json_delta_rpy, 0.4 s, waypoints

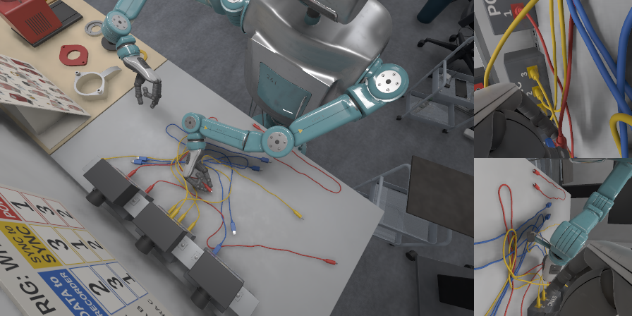R 484 -318 173, 65 24 -72, -34 94 0, 14, tips 15 26 125, 15 67 125, 6 44 74. L 554 -8 37, 9 83 -55, -99 10 0, 1, tips 13 -35 124, 17 -57 126, 6 -45 62. Base. Camera 659 174 809, -31 -20 -93, -62 78 4

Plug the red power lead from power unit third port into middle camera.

{"right": {"position": {"x": -0.2, "y": 0.1, "z": 0.1}, "rotation": {"roll": 0.1, "pitch": 0.1, "yaw": -0.3}, "thumb": {"thumb_x": 0.2, "thumb_y": 0.1, "thumb_z": 0.0}, "index": {"index_x": -0.1, "index_y": -0.3, "index_z": -0.1}, "middle": {"middle_x": -0.2, "middle_y": 0.3, "middle_z": -0.3}}, "left": {"position": {"x": 0.0, "y": 0.0, "z": 8.0}, "rotation": {"roll": 0.0, "pitch": 0.0, "yaw": 0.1}, "grip": 0.00, "thumb": {"thumb_x": 3.3, "thumb_y": -13.0, "thumb_z": -4.2}, "index": {"index_x": 1.6, "index_y": 13.2, "index_z": -5.2}, "middle": {"middle_x": 0.0, "middle_y": 0.0, "middle_z": 0.6}}, "base": {"forward": 0.1, "left": -0.2, "turn_left": 0.0}}
